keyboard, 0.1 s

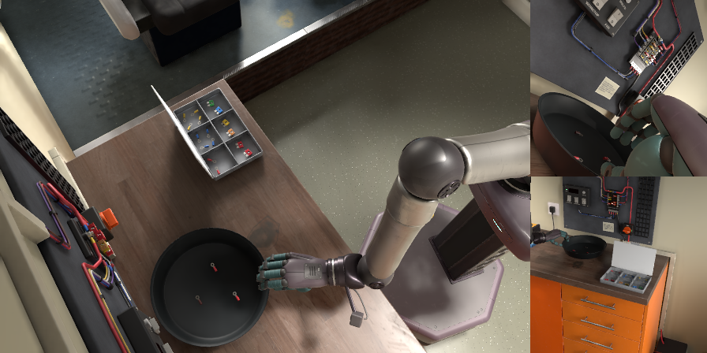R 0 1157 248, -67 74 0, -74 -67 0, 29, tips 15 25 124, 21 69 125, 4 69 125, -12 70 122, -28 71 109. Camera 1247, -1 91 41, 100 1 0

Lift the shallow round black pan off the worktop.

> a1 f5
